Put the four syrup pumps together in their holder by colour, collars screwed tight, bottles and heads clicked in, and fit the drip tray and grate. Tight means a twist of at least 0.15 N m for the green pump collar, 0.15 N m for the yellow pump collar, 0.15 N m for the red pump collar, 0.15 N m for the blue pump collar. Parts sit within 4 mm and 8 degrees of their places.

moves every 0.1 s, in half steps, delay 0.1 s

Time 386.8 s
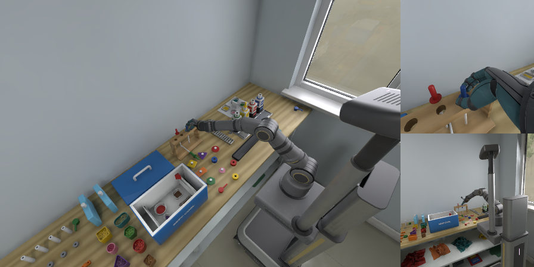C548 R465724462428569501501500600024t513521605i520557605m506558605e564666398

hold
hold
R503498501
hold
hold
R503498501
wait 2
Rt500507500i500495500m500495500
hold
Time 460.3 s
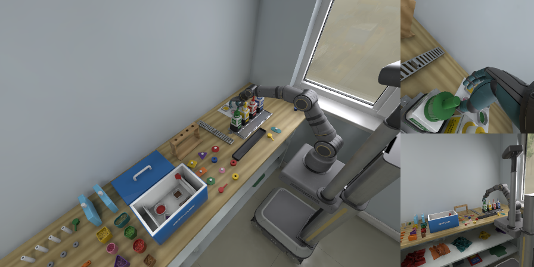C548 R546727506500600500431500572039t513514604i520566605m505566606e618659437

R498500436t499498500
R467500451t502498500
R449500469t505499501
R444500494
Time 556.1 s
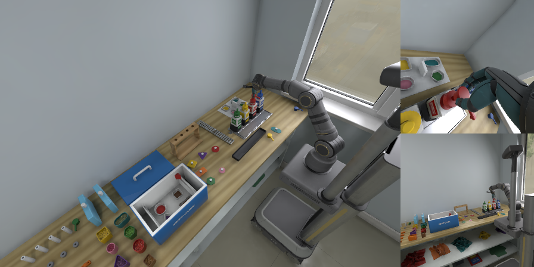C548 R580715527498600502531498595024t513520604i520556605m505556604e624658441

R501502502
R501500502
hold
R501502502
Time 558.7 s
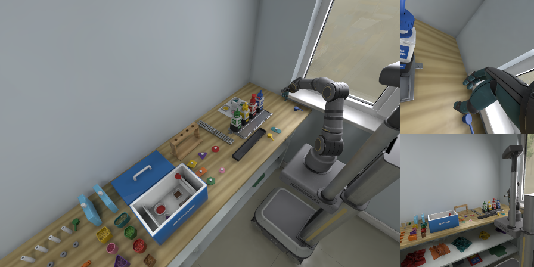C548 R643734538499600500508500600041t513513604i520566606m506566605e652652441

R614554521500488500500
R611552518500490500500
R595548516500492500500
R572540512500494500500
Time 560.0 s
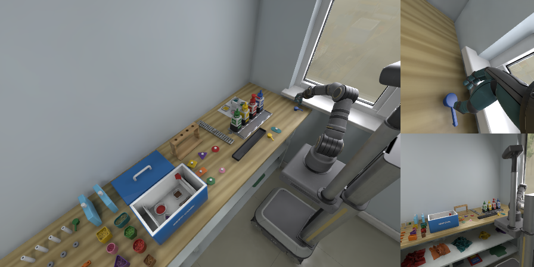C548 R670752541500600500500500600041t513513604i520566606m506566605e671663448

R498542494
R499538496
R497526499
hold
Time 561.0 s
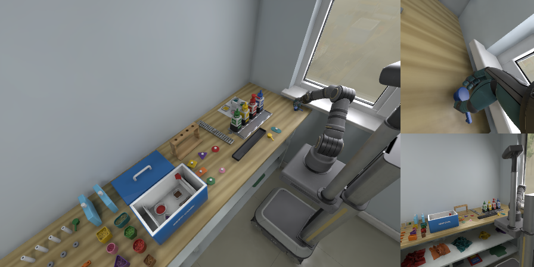C548 R669760540500600500500500600036t513515605i520563606m506563605e670666451

Rt500504500i500494500m500495500
Rt500504500i500494500m500495500
Rt499500500i500498500m499500500
Rt500506499i499497499m500499499
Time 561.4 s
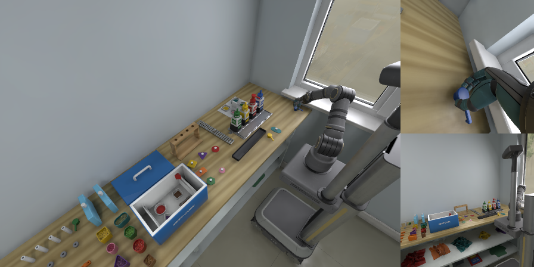C548 R669760540500600500500500600028t513518605i520557606m506559605e670666451

Rt501512497i499495498m500496498
Rt502515496i499493498m500494498
R498494501t501510498i499496499m500496499
R492470501500502500500t501508498i499495499
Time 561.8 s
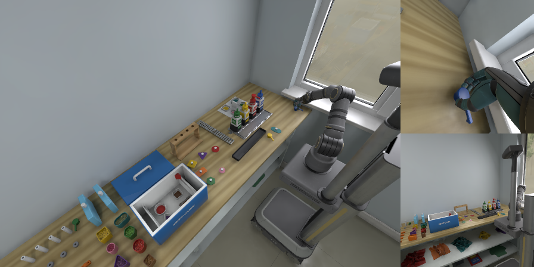C548 R669760540500600500500500600026t513519604i520556605m506559605e670666451

R479442502
R451420502500502500500
R423412503500502500500
R403412505500504500500e443460476
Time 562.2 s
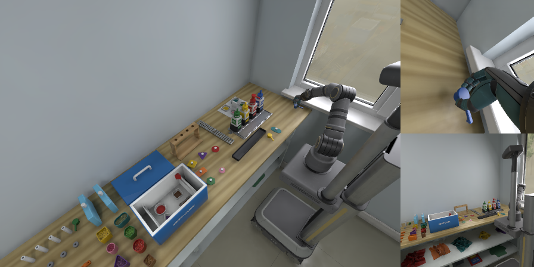C548 R666752540500600500501500600026t513519604i520557606m506559605e668662448

R394416504
R392420505500504500500
R390422505500504500500
R390422505
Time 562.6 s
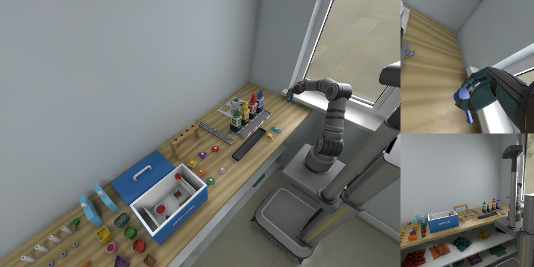C548 R648737541500600501503499600026t513519604i520557606m506559605e657655444

R388422506498504501500
R388424506
R388424506500504500500
R387426504
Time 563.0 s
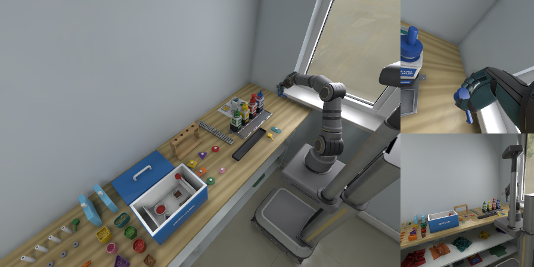C548 R629723542500600500505500600026t513519604i520557606m506559605e648653443

R387426504500504500500
R386432505500504500500
R390442505500504500500
R411470503
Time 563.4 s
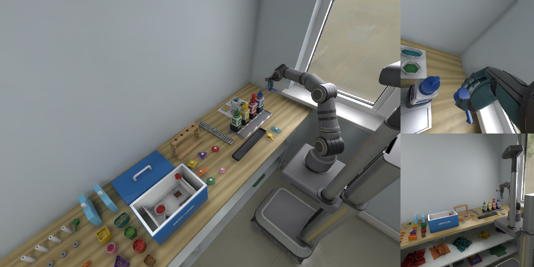C548 R609710543501600500507500600026t513519604i520557606m506559605e640656444

R439498503500502500500
R467512503t501510498
hold
Rm499495498
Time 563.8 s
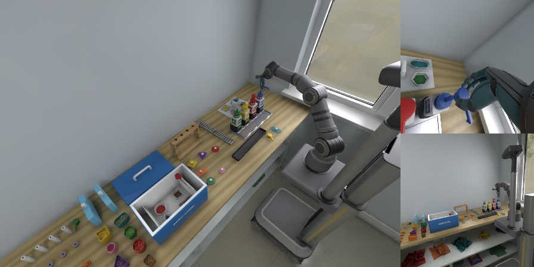C548 R596707543501600500509500600026t513519604i520557606m506559605e633661448

hold
hold
R502510499503502501500
R501522497
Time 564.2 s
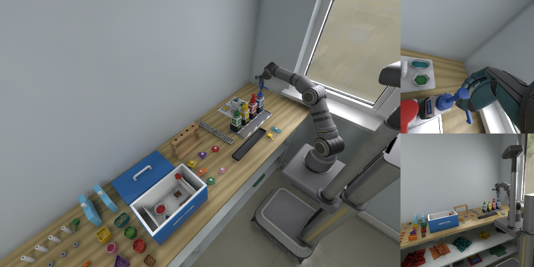C548 R595708543501600500509500600026t513519604i520556606m505558605e633661448

R501528497503502501500
R500526500
R500518500t501511498i499494498
hold
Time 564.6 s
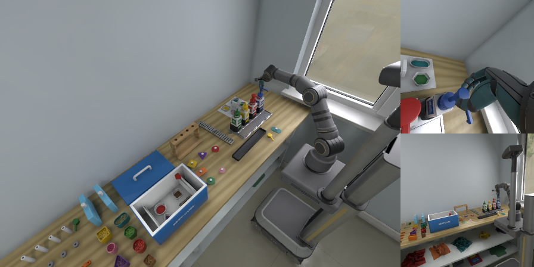C548 R596712543500600501510499599026t513519604i520556606m505558605e633660447

Rt501512498
Rt501513497
hold
R501504502t501516496i499492498m500493498
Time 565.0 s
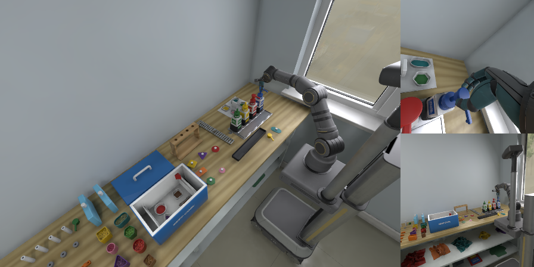C548 R595713543500600502510498599025t513519604i520556605m505558604e633660447

R501512502t502525491i499487496m500489496
R501520502t502529489i498485495m500487495
R501528502i498485495m500487495
R501530502m500486495
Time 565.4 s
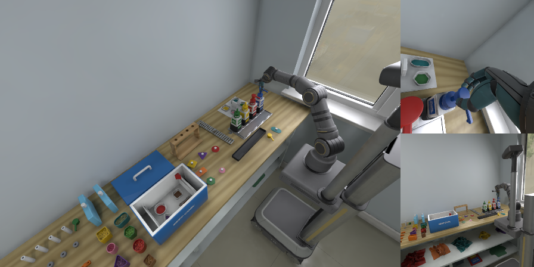C548 R595714543500600502510498599024t513521604i520556605m505558604e633660447

R501528502
R501524502
R501508502
R501502502
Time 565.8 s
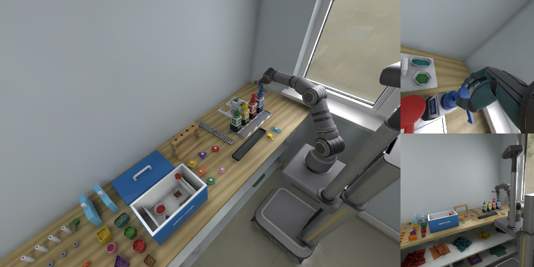C548 R595715543500600502510498599024t513521604i520556605m505558604e632660447

R501500502
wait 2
R503504501t502522493i498489497m500489497
Rt501508498i499496499m500496499
Rt500499500i500501500m500501500
R501498502t500499500i500501500
R499474498500498500500t500499500i500502500m500502500
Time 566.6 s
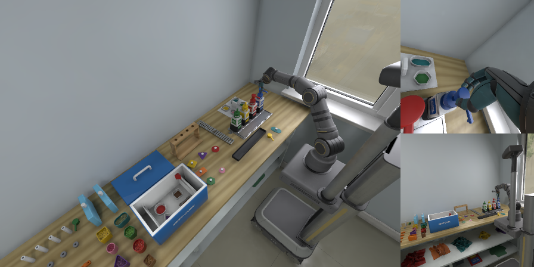C548 R595715543500600502510498599026t513519604i520557605m505559605e633660447

R492450490500492500500t500498500i500502500m500502500
R469446465500478500500t500494500i500506500m500506500
R443462434500462500500i500507500m500506500
R425482414499454498500i500506500e517460457
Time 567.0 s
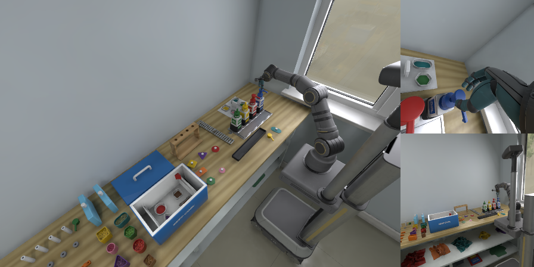C548 R594709541500600502505498600032t513516604i520560605m505562605e633658445

R417494406500452500500
R417502406498454501500
R416506404498456501500
R416508404497456499500
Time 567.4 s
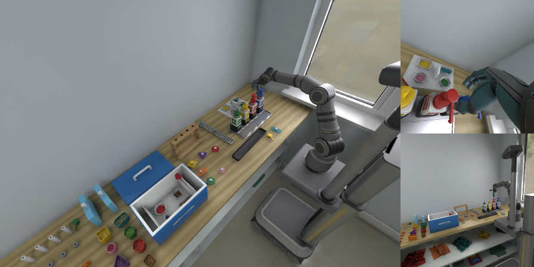C548 R580707525500600502477498597041t513512604i520565605m505566605e636652438

R416508404498456501500
R417510406498456501500
R417510406498458501500
R417510406500458500500
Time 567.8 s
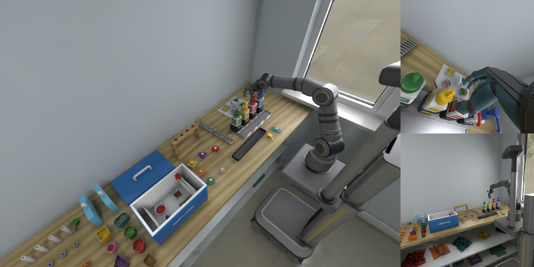C548 R565709508499600501452499588041t513512604i520566605m505566605e635649433

R417510406500458500500
R417510406498456501500
R417510406497456499500
R418510408497458499500
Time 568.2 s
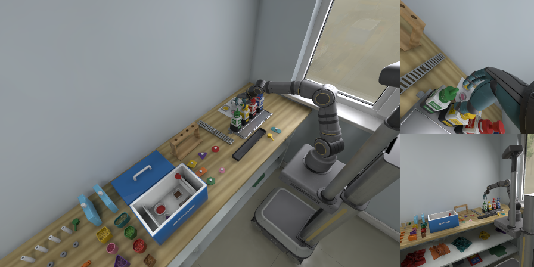C548 R550710492500600501431499572041t513512604i520566605m505566605e633648431

R422508413500460500500e480514515
R436508427500466500500
R452506446498474501500
R472504468498484501500
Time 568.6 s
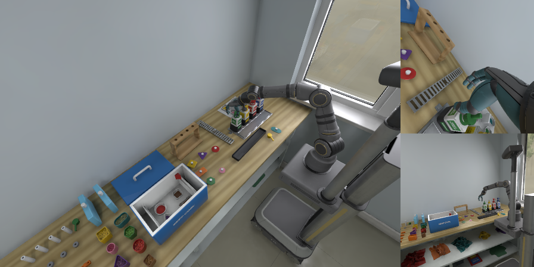C548 R536712476500600501415500553041t513512604i520566605m505566605e630650432

R488500486
hold
hold
hold
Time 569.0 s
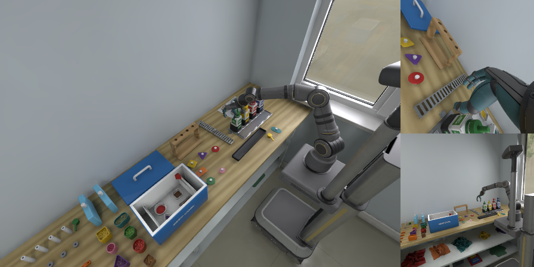C548 R532713472500600500412500547041t513512604i520566605m505566605e628651433

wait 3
R501500502
hold
hold
B500501500
B500504500
B500510500
B500515500
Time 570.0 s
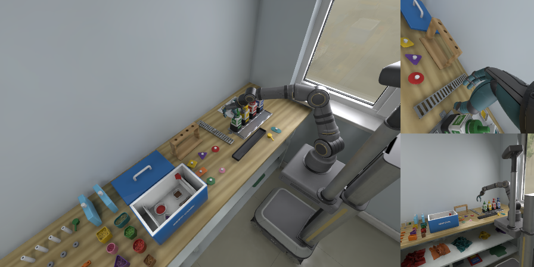C548 R532713472500600500412500547041t513512604i520566605m505566605e628651433

B500520500
B500525500
B500530499
B500535499
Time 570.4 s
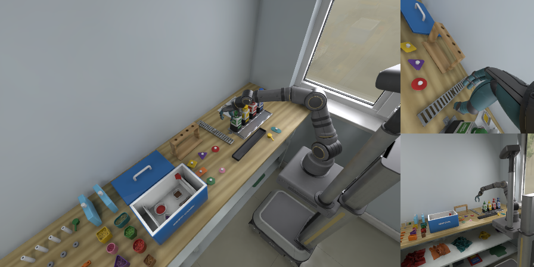C548 R526713466500600500412500547041t513512604i520566605m505566605e622651427

B500539500
B500543500
B501548499
B501552499
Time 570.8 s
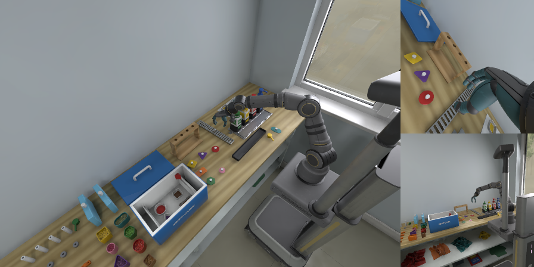C548 R514713454500600500412500547041t513512604i520566605m505566605e610651416

B500555499
B500558500
R503498501 B500562500
B500565499
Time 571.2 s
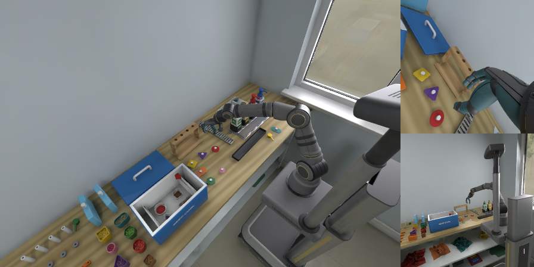C548 R498713438500600500412500547041t513512604i520566605m505566605e593651399

B500567499
B501569499
B501571499
B500573499
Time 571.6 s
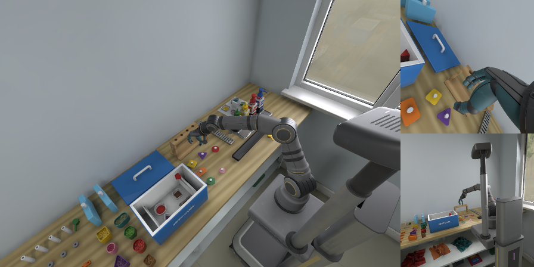C548 R477713419500600500412500548041t513512604i520566605m505566605e573651380

B500574499
B500575499
B500575499
B500576500
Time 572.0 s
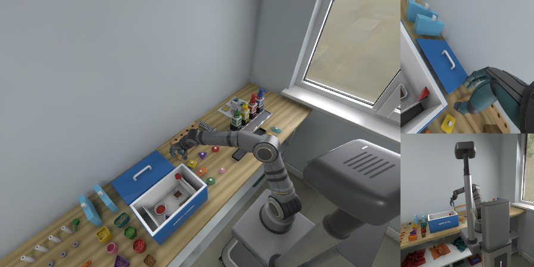C548 R454713397500600500412500548041t513512604i520566605m505566605e550651358

B501575500
B501575499
B500574499
B500572499
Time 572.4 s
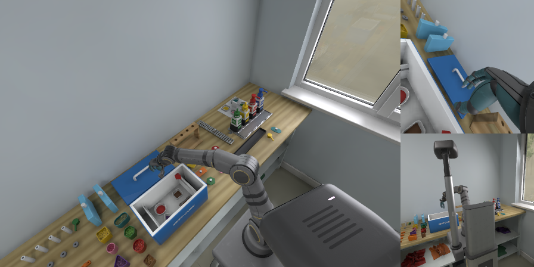C548 R430713375500600500412500548041t513512604i520566605m505566605e526651335

B500570499
B501569499
B501567499
B500564499
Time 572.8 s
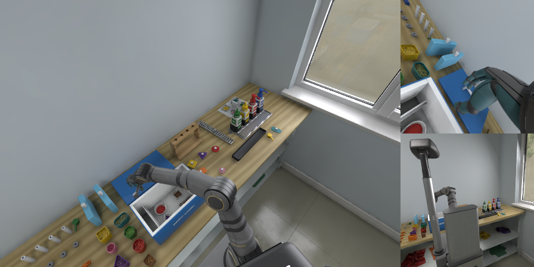C548 R409713354500600500412500548041t513512604i520566605m505566605e504651314

B500561500
B500557500
B500554499
B500550499
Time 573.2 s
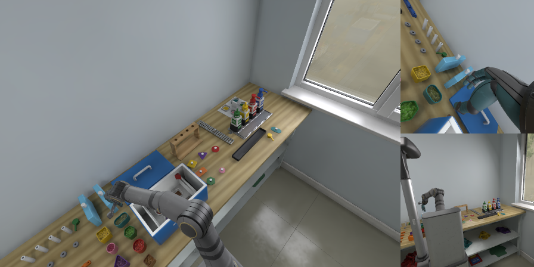C548 R389713336500600500413500548041t513512604i520566605m505566605e485651296

B500547499
B500542500
B500538500
B501533500
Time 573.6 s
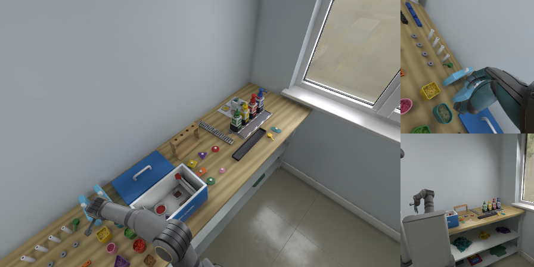C548 R374713322500600500413500549041t513512604i520566605m505566605e470651282

B501529499
B500524499
B500518500
B500513500
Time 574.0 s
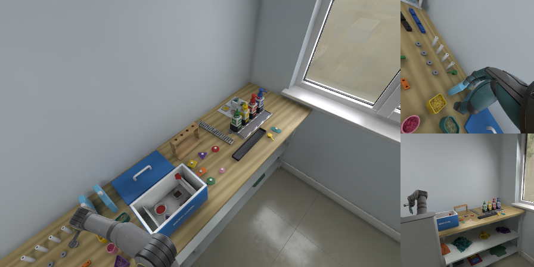C548 R365713314500600500413500549041t513512604i520566605m505566605e460651273

B500508500
hold
hold
hold
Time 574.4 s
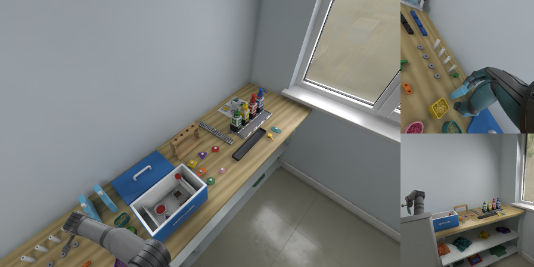C548 R362713311500600500413500549041t513512604i520566605m505566605e458651271

Rt504502501i500504500m500501501
Rt525515499i501517499m500509501
Rt542534488i501534492m500527502
Rt541551473i502545481m499551489
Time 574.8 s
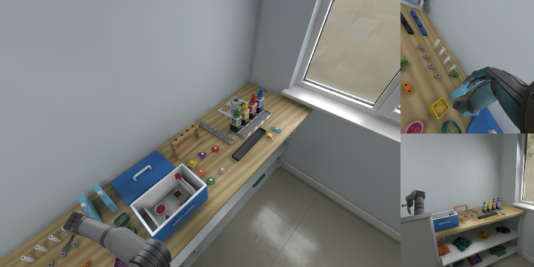C548 R362713311500600500413500549042t519515605i521571605m505568606e458651271

Rt518558462i501535481m498551480
Rt496547466i500520486
Rt487528480i500508493
Rt491511492i500502498m500503497
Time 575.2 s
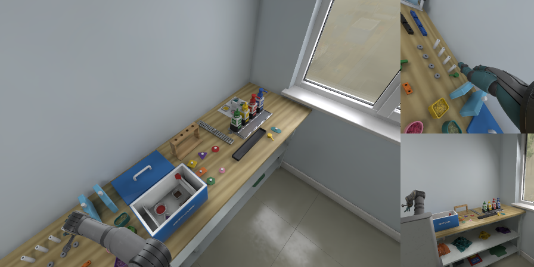C548 R362713311500600500413500549032t559574571i522615587m504623591e458651271

Rt495500503i501495505m500485511
Rt493491511i502488510m500437516
Rt487485515i502478515m501411486
Rt481483512m501426457
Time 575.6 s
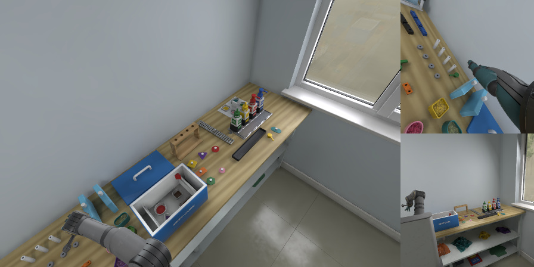C548 R362713311500600500413500549014t547583568i523612590m504607601e458651271

Rt484490505
Rt490494502i500494503
Rt497498500
Rt500498501m500500495
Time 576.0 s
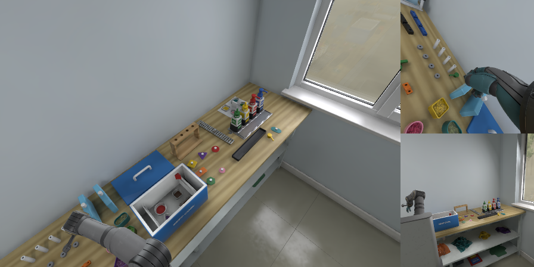C548 R362713311500600500413500549000t528568579i524594601m505533560e458651271

R491504506501504502500t500498501m500501495
R472510516502510506500t500498500
R452528526506514509500t499499500
R437552536506518510500
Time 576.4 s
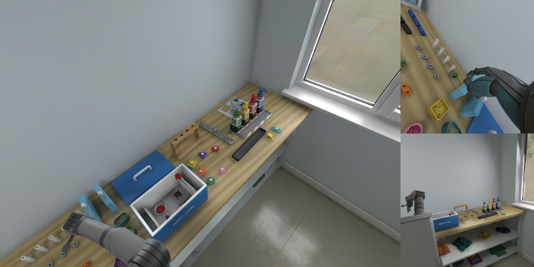C548 R361713312499600500414499551000t528566579i524593602m505534554e456652271

R429574539506518510500
R426586541507518508500
R425590539507518508500
R427590538508518510500
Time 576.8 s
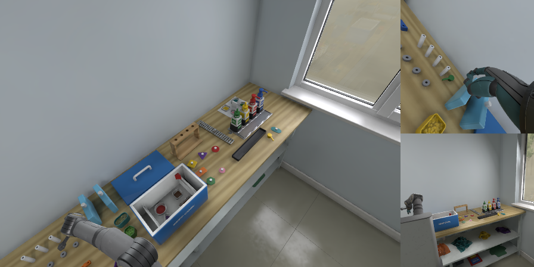C548 R349724319494600504420493560000t527566579i524593602m505534553e445661274

R429590537508516510500
R433590538508516510500
R442584532507514508500
R454572525507512506500
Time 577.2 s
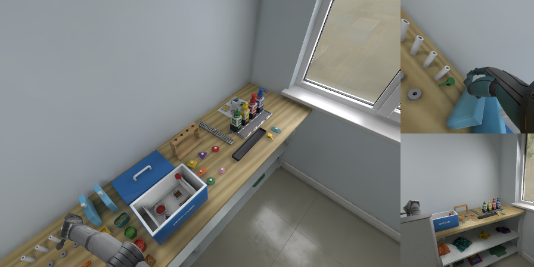C548 R336740326490599509427487567000t527566579i524593602m505534553e431676275

R471550518
R485526510
hold
hold
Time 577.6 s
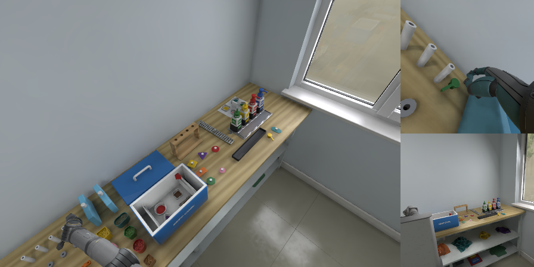C548 R329750329488599512431483570000t527566579i524593602m505534553e424691274

hold
R500524500
R499548498501502502500
R497556497
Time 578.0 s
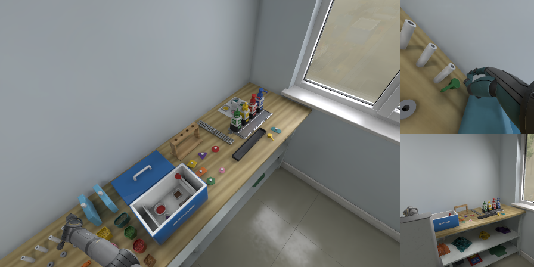C548 R329751329488599512431483570000t527566579i524593602m505534553e424692274

R499546496
R503532492
R511520489
R522510480
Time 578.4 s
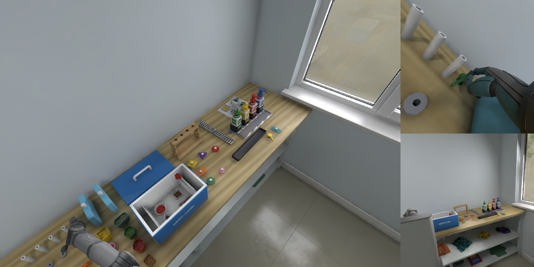C548 R329760328487598513432482571000t527566579i524593602m505534553e422696273

R531504470
R539502463i500498501
R541500462
R541500462i500496501e505444464
